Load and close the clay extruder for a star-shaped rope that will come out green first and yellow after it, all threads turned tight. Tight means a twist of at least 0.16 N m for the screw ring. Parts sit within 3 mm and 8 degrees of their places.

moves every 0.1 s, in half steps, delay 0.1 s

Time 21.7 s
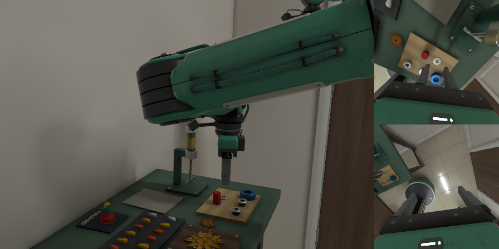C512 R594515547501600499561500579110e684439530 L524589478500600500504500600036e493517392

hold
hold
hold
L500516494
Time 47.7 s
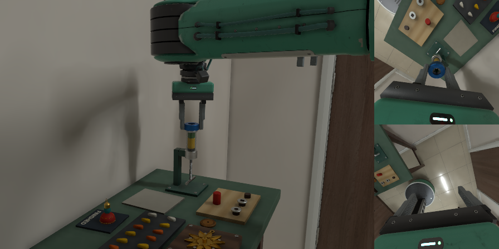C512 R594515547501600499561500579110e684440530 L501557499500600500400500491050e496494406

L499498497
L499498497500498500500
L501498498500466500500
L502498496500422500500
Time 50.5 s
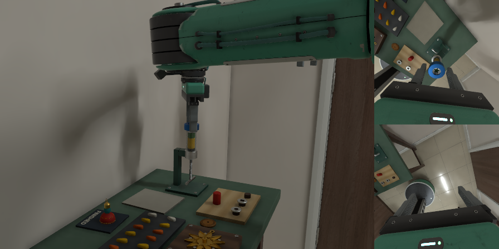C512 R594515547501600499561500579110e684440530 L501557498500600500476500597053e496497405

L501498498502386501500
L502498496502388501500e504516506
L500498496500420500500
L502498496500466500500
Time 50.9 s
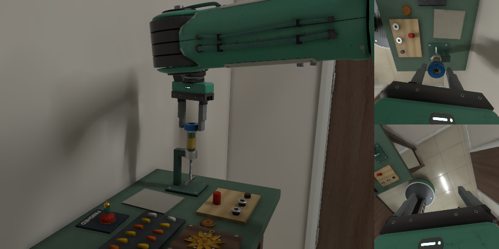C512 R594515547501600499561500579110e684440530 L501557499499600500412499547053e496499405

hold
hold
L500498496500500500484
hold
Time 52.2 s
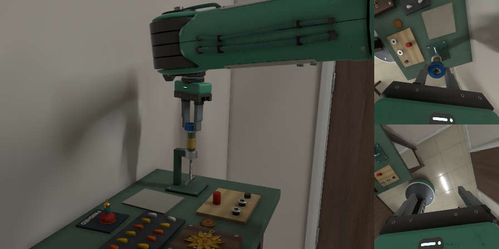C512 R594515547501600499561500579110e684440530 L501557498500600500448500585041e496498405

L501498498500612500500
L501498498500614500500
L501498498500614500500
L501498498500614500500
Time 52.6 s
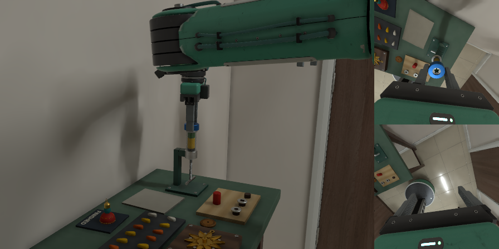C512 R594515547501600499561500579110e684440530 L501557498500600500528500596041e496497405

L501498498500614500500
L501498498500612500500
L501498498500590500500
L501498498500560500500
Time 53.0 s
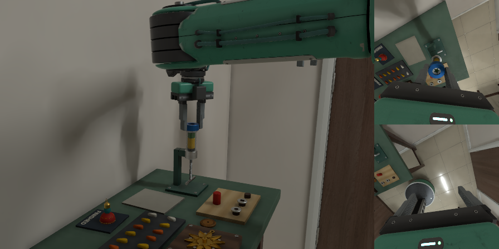C512 R594515547501600499561500579110e684440530 L501557498500600500590500543041e496496405

L501498498500544500500
L501498498500538500500
L501498498500538500500
L501498498500538500500
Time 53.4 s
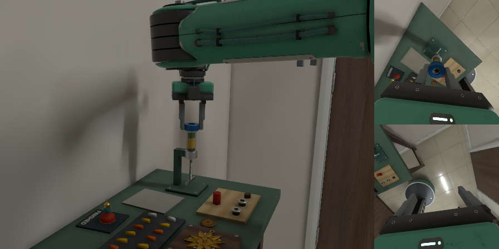C512 R594515547501600499561500579110e684440530 L501557498500600500600500507041e496496405

L501498498500560500500
L501498498500588500500
L501498498500606500500
L501498498500612500500
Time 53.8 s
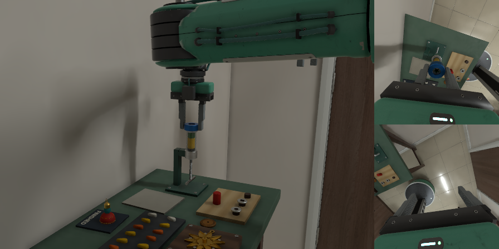C512 R594515547501600499561500579110e684440530 L501557498500600500592500462041e496496406

L501498498500616500500
L501498498500614500500
L501498498500612500500
L501498498500612500500
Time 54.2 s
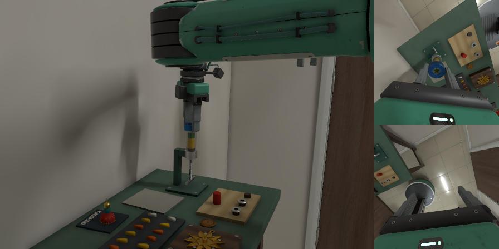C512 R594515547501600499561500579110e684440530 L501557498500600500534500406041e496495406

L501498498500614500500
L502498496500614500500
L502498496500614500500
L502498496498614499500
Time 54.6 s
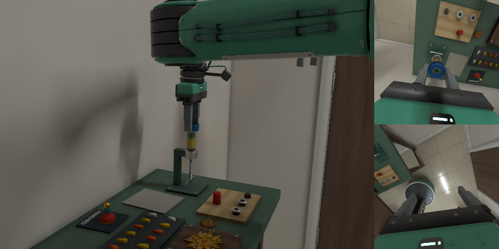C512 R594515547501600499561500579110e684440530 L501557499500600500453500412041e496494405

L501498498498614499500
L501498498500610500500
L501498498500580500500
L501498498500536500500
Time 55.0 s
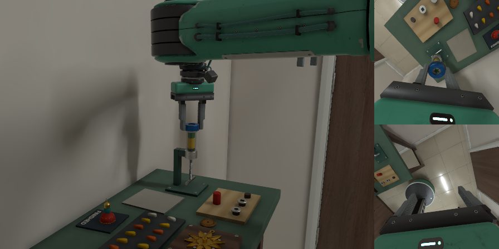C512 R594515547501600499561500579110e684440530 L501557498500600500403500475041e496494406

hold
hold
L501498498500500500512
hold
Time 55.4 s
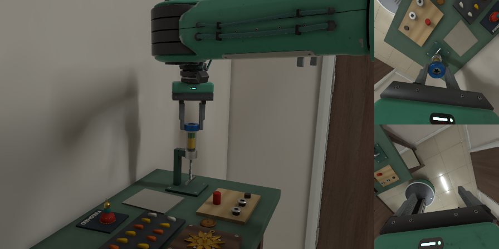C512 R594515547501600499561500579110e684440530 L501557498500600500400500491041e496494406

hold
L500498496502498501500
hold
L500498496500468500500
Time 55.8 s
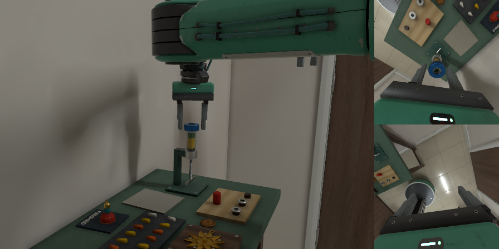C512 R594515548501600499561500579110e684440530 L501557499500600500400500491053e496494406

L502498496500426500500
L502498496500400500500
L499498497500392500500
L499498497500394500500
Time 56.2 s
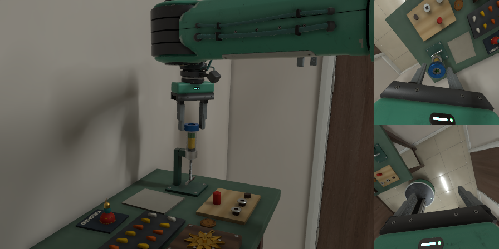C512 R594515547501600499561500579110e684440530 L501557498500600500415500448053e496494406

L502498496502392501500
L502498496502392501500
L502498496500392500500
L501498498500394500500
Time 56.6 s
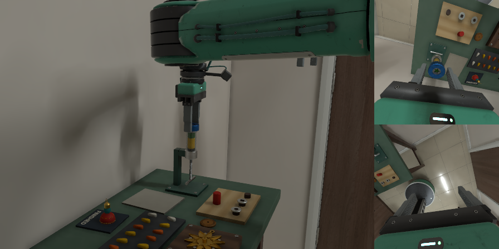C512 R594515547501600499561500579110e684440530 L501557498500600500477500403053e496495405

L501498498500392500500
L500498496500392500500
L500498496500394500500
L500498496502392501500
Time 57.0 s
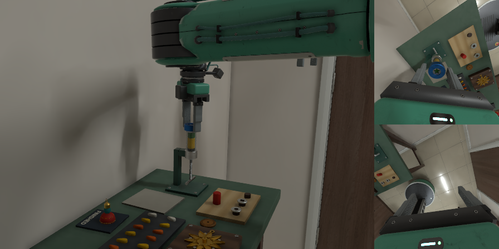C512 R594515547501600499561500579110e684440530 L501557499500600500553500415053e496495406

L502498496501394503500
L502498496500394500500
L503498499500392500500
L501498498500392500500
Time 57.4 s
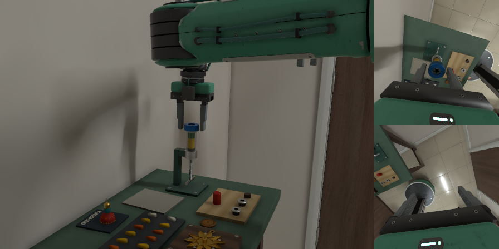C512 R594515547501600499561500579110e684440530 L501557498500600500597500478053e496496405

L502498496500394500500
L500498496500424500500
L500498496502468501500
hold
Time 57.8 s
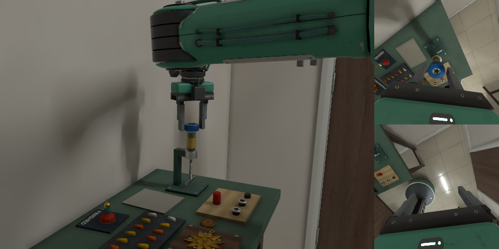C512 R594515547501600499561500579110e684440530 L501557498500600500588500547053e496496405

L501498498500500500500
hold
hold
L500498496500500500484
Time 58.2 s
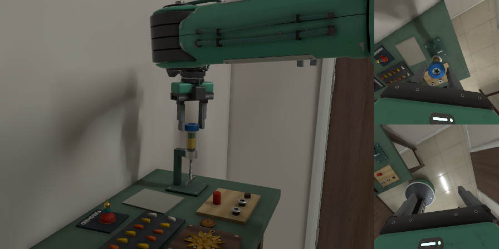C512 R594515547501600499561500579110e684440530 L501557499500600500587500550053e496496406

hold
hold
hold
L502498496500502500500
L502498496500534500495
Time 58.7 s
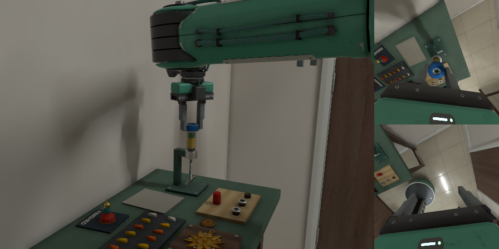C512 R594515547501600499561500579110e684440530 L501557499500600500587500550041e496496405

L502498496500578500500
L502498496500604500500
L502498496500612500500
L502498496500612500500
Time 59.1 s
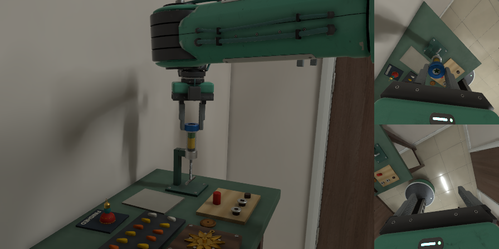C512 R594515547501600499561500579110e684440530 L501557499500600500600500504041e496496405

L502498496500612500500
L502498496500614500500
L500498496500612500500
L500498496500612500500
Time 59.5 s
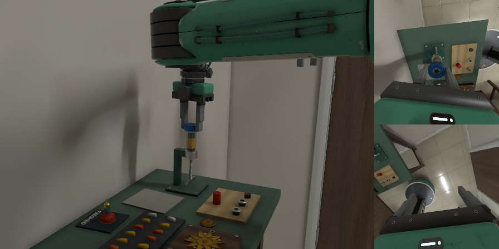C512 R594515547501600499561500579110e684440530 L501557499500600500570500429041e496495405

L499498497500614500500
L501498498498614499500
L501498498500612500500
L501498498500594500500
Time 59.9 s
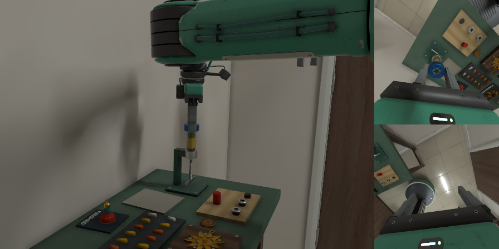C512 R594515547501600499561500579110e684440530 L501557498500600500496500400041e496495405

L499498497498566499500
L499498497500536500500
hold
L502498496
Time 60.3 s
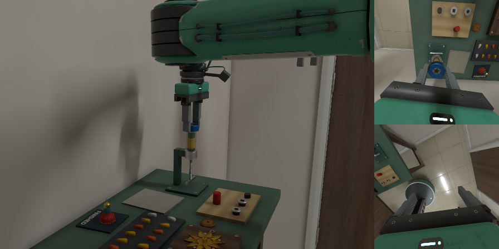C512 R594515547501600499561500579110e684440530 L501557499500600500448500415042e496494406

hold
L502498496500502500500
L502498496500516500500
L502498496500534500500
L502498496500532500500
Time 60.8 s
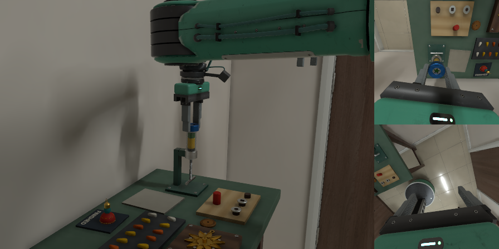C512 R594515547501600499561500579110e684440530 L501557499500600500443500418042e496494405

hold
hold
L501498498500502500524
hold
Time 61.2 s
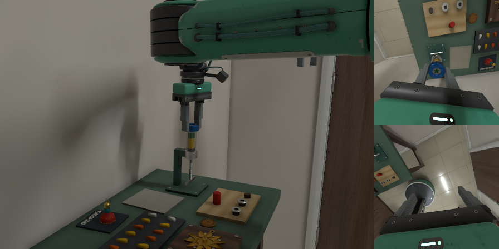C512 R594515547501600499561500579110e684440530 L501557498500600500433500426041e496494405

hold
hold
L500496496
L500482496
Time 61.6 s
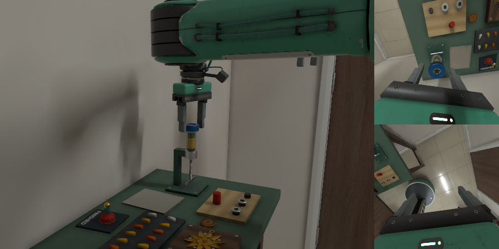C512 R594515547501600499561500579110e684440530 L501557499500600500432500427065e496494406

L500464496
L502440496498500499500
L502420496
L501414498
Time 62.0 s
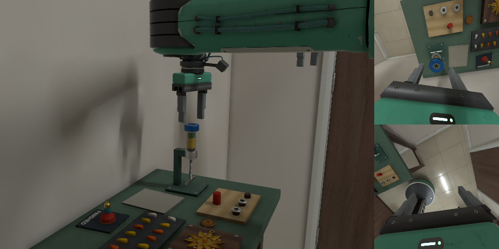C512 R594515547501600499561500579110e684440530 L501548498500600500432500427065e495491405

L502424496
L502442496
L499460497
L501478498
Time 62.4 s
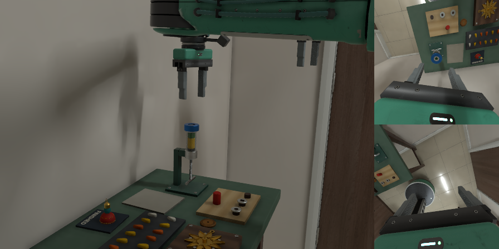C512 R594515547501600499561500579110e684440530 L501534498500600499432500427065e496483406

hold
hold
hold
hold
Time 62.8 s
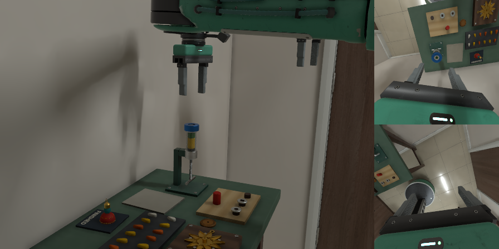C512 R594515547501600499561500579110e684440530 L501532499500600499432500427065e496481406

L500498496
hold
hold
hold
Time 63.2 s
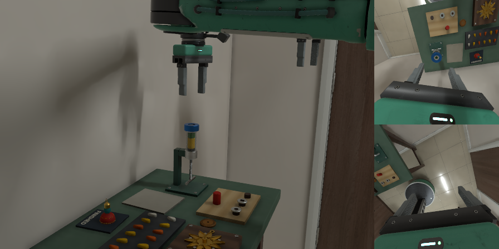C512 R594515547501600499561500579110e684440530 L501532499500600499432500427065e496481406

hold
hold
hold
hold
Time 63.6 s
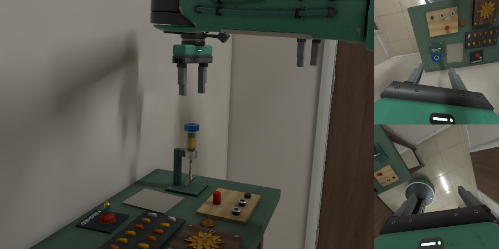C512 R594515547501600499561500579110e684440530 L501532499500600499432500427065e496481406

done
